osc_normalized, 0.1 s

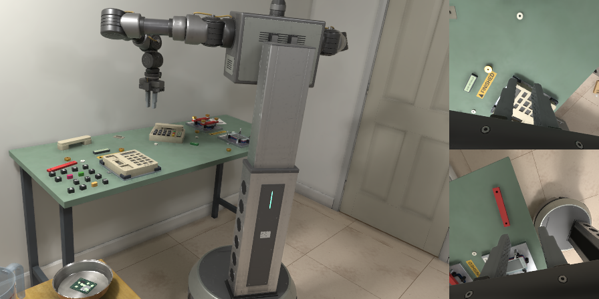R 440 -283 231, 0 0 -100, -92 -40 0, 41. L 279 470 237, -1 0 -100, -65 -76 0, 23. Base. Camera -1465 615 692, 90 -27 -35, -25 -96 10

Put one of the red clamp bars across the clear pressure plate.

[0.001, 0.001, -0.032, 0.000, 0.000, 0.000, 0.26, 0.001, 0.002, -0.033, 0.000, 0.000, 0.000, 0.58, 0.000, 0.000, 0.000]
